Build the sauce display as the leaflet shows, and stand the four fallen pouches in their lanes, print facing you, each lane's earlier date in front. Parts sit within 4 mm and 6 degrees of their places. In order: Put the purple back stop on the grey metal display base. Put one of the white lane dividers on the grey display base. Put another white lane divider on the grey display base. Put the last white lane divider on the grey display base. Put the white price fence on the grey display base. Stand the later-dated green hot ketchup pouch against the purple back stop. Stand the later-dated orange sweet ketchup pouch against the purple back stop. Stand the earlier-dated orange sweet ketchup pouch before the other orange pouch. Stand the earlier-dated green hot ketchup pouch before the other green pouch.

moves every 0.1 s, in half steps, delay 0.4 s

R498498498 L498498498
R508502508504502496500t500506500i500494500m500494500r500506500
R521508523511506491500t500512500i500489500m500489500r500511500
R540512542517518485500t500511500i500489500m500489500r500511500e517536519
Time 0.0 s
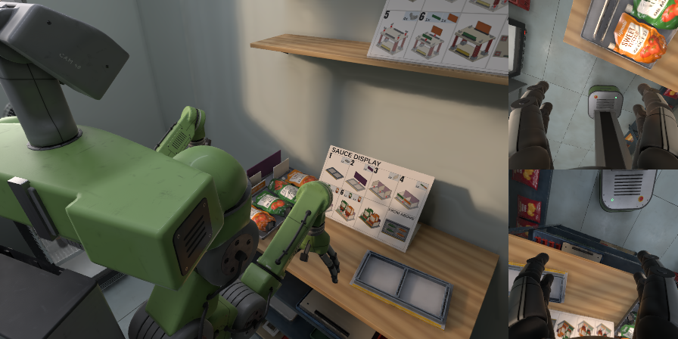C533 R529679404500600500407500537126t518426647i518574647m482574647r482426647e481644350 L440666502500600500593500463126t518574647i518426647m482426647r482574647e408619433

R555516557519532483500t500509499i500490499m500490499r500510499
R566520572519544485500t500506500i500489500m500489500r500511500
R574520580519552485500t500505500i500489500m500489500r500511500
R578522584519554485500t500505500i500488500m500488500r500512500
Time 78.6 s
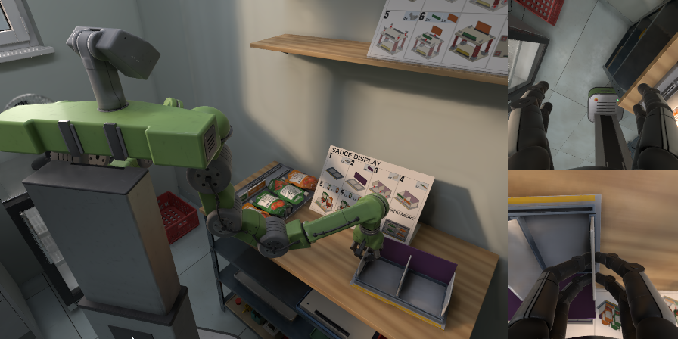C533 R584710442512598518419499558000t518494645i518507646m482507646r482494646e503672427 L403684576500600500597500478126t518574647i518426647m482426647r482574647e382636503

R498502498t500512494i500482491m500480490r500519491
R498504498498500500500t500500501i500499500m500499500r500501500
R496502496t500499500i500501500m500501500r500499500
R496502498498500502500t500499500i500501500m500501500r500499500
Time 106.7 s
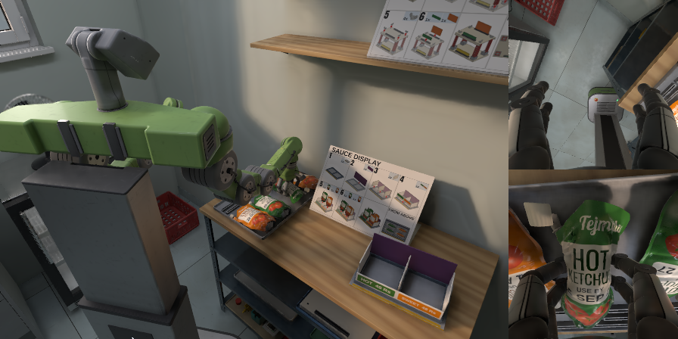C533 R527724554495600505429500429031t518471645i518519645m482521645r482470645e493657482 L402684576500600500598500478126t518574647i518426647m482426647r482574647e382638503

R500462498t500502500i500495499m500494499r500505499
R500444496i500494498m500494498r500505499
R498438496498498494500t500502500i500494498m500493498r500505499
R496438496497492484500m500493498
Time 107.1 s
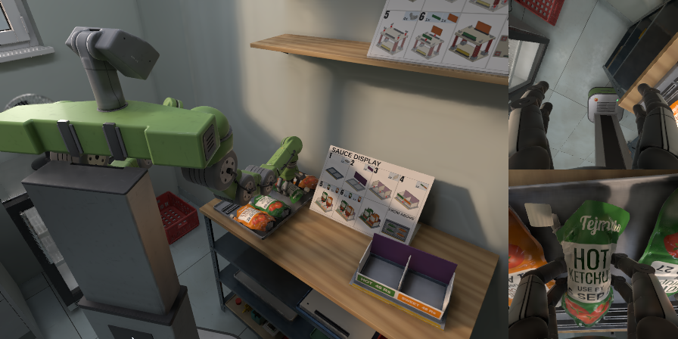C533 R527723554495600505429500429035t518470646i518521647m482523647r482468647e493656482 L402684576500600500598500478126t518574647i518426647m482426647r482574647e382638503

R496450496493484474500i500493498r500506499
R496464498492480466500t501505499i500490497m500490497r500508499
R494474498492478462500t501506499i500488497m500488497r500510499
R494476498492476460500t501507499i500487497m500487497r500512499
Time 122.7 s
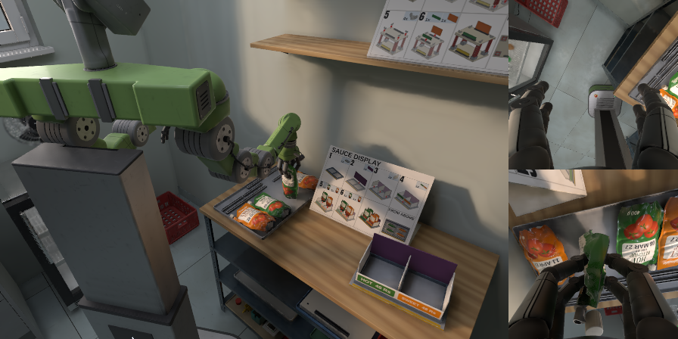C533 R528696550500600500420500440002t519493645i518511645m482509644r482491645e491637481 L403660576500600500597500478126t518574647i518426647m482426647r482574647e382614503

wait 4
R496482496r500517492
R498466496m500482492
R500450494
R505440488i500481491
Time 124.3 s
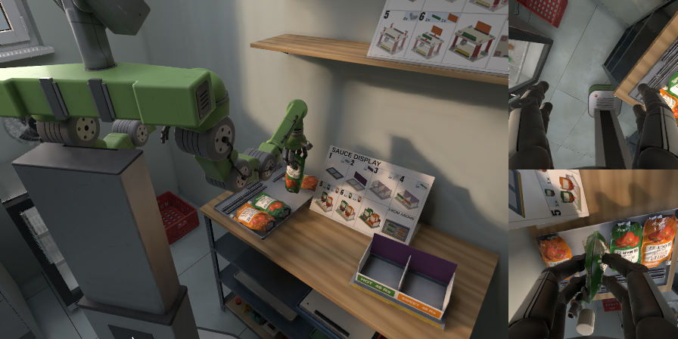C533 R535677538501600502421502439002t519494645i518512646m482509645r482492645e493635475 L402660576500600500597500478126t518574647i518426647m482426647r482574647e382614503

R557480405503492490500
R557480405503492490500
R557480405500492492500r500519491
R557480405498492492500
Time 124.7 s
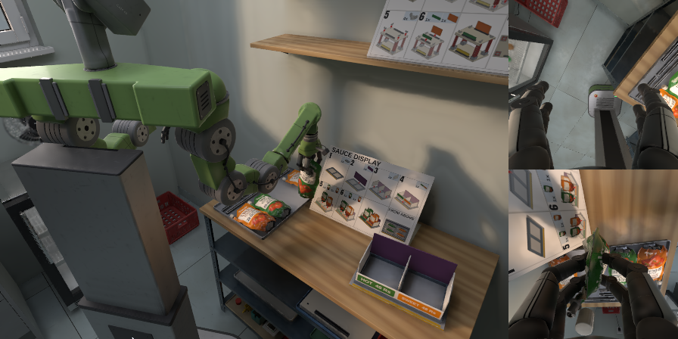C533 R547672519506600507425509435001t519494645i518512646m482509645r482492645e495638463 L403660576500600500598500478126t518574647i518426647m482426647r482574647e382614503

R557480407496492492500
R557478407496492492500
R555480407496492494500m500481490
R555478409494494496500
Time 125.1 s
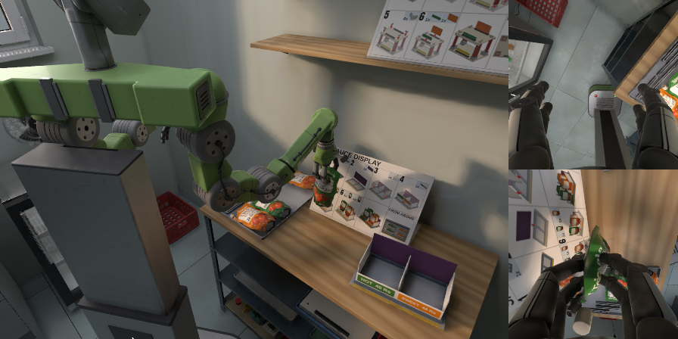C533 R560669499511599510429515431001t520494645i518512646m482509645r482492645e497639452 L403660576500600500598500478126t518574647i518426647m482426647r482574647e382614503

R555478409494494496500
R557478407494492496500
R557480407494492496500
R557478407494492498500
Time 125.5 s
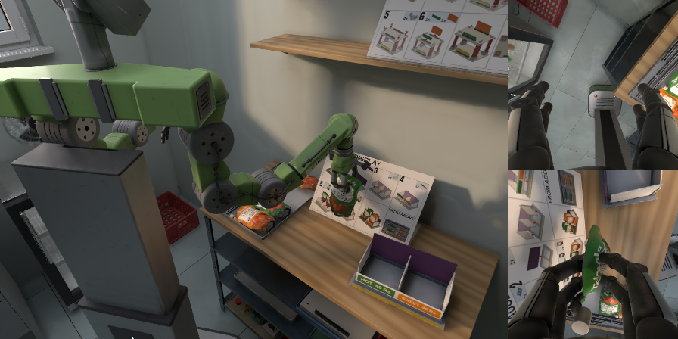C533 R573666480515598509434516426001t520494645i518512646m482509645r482492645e500638445 L403660576500600500598500478126t518574647i518426647m482426647r482574647e382614503

R555482407492494500500
R555486409492494502500
R550494416493494510500
R546502426495496516500
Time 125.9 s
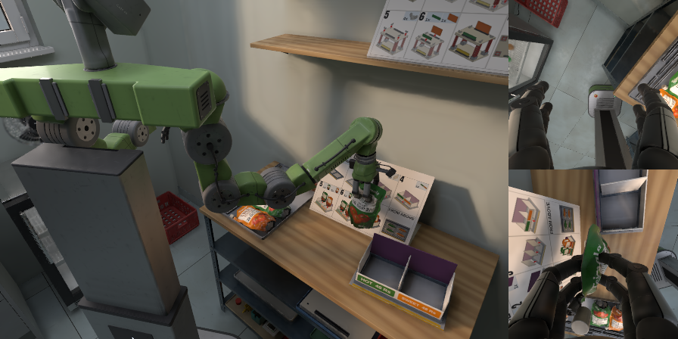C533 R586662461517598506439515422001t520494645i518512646m482509645r482492645e507634439 L403660576500600500598500478126t518574647i518426647m482426647r482574647e382614503

R535516444497498518500
R524528461497500516500
R509530480497500510500
R500522494498500506500
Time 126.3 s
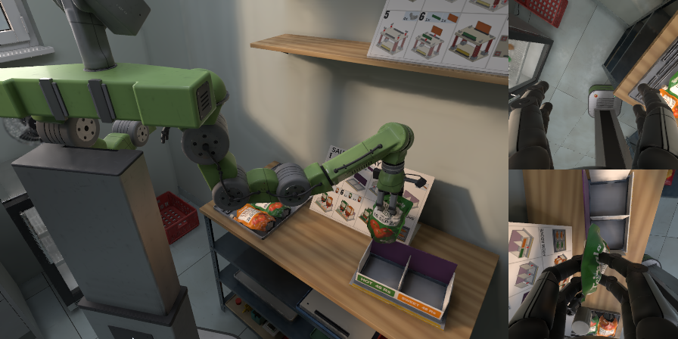C533 R597661443511599502442508419001t520494645i518512646m482509645r482492645e517627433 L403660576500600500597500478126t518574647i518426647m482426647r482574647e382614503

R494510500500500502500
hold
hold
hold
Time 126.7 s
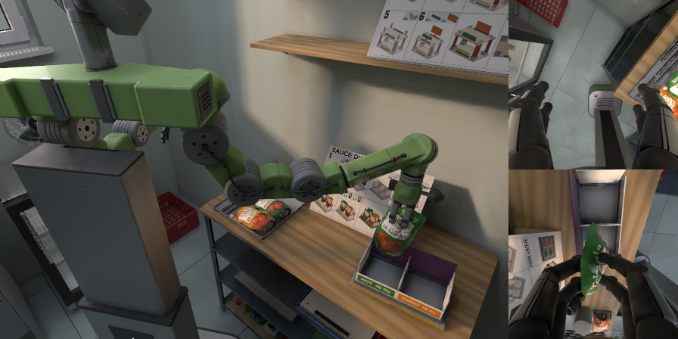C533 R602668436500600500442500419001t520494645i518512646m482509645r482492645e526621430 L403660576500600500597500478126t518574647i518426647m482426647r482574647e382614503

R498496498
hold
hold
hold
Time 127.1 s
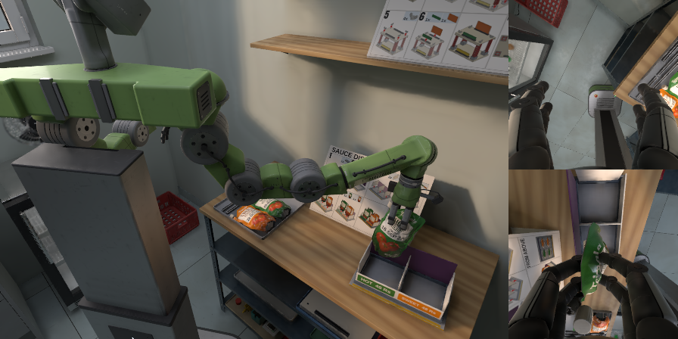C533 R602669436500600500442500419001t520494645i518512646m482509645r482492645e527621430 L402660576500600500598500478126t518574647i518426647m482426647r482574647e382614503

hold
hold
hold
R496496500
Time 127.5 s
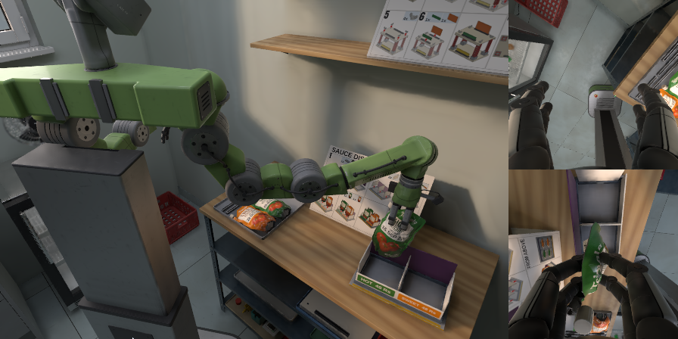C533 R602669436500600500442500419002t520494645i518512646m482509645r482493645e527621430 L403660576500600500597500478126t518574647i518426647m482426647r482574647e382614503

hold
hold
hold
hold
hold
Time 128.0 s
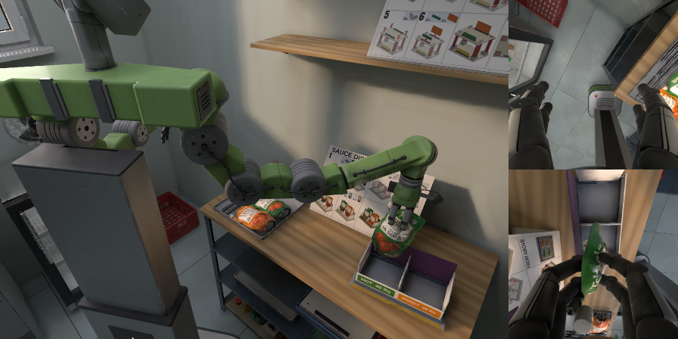C533 R602669436500600500442500419002t520494645i518512646m482509645r482493645e527622430 L403660576500600500598500478126t518574647i518426647m482426647r482574647e382614503

hold
hold
hold
hold
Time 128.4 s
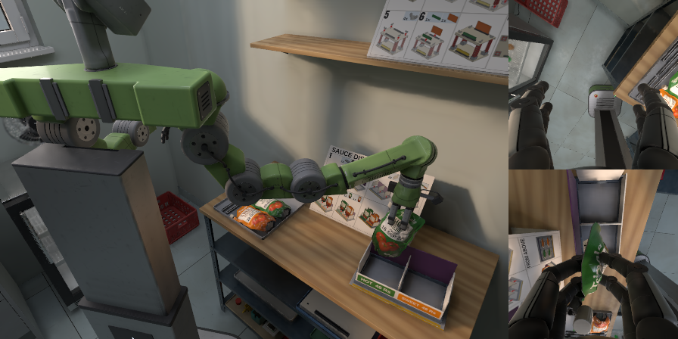C533 R602669436500600500442500419002t520494645i518512646m482509645r482493645e527622430 L403660576500600500597500478126t518574647i518426647m482426647r482574647e382614503

Ri500478489
hold
hold
R496508498
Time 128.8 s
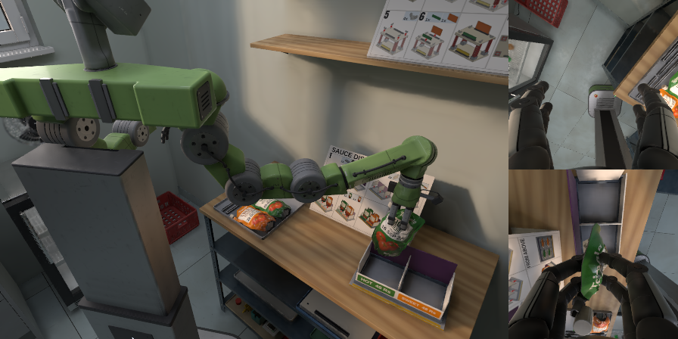C533 R602669436500600500442500419002t520494645i518512646m482510646r482492645e527622430 L403660576500600500597500478126t518574647i518426647m482426647r482574647e382614503

R496524500
R498540502
R502546506
R505550512t499514493
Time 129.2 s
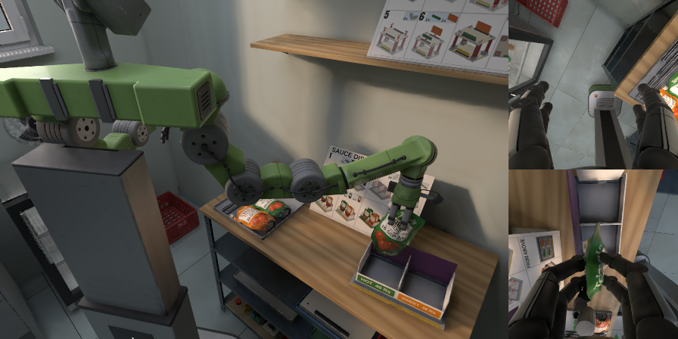C533 R602669436500600500442500419002t520494645i518512646m482510646r482492645e527622430 L403660576500600500597500478126t518574647i518426647m482426647r482574647e382614503

R507550514
R505548512
R504542508
R500534502
